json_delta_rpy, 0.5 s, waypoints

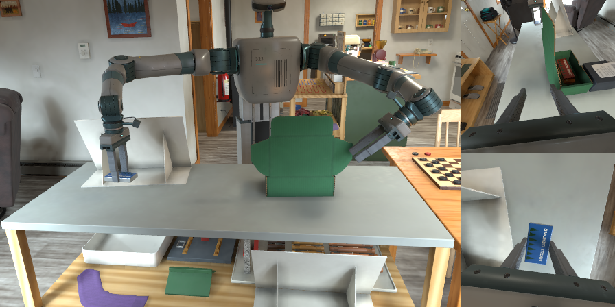R 499 -679 904, 0 0 -100, 92 -40 0, 57. L 759 102 998, -18 -74 -64, -97 24 0, 64. Base. Camera 1819 -484 1401, -94 15 -32, 17 98 -4

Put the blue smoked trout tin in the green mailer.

{"right": {"position": {"x": 19.4, "y": 200.9, "z": 8.2}, "rotation": {"roll": 0.2, "pitch": -0.4, "yaw": 2.5}, "grip": 0.34}, "left": {"position": {"x": 0.1, "y": 0.3, "z": -0.1}, "rotation": {"roll": -0.1, "pitch": 0.0, "yaw": 0.0}}, "base": {"forward": 0.0, "left": -0.1, "turn_left": 0.0}}
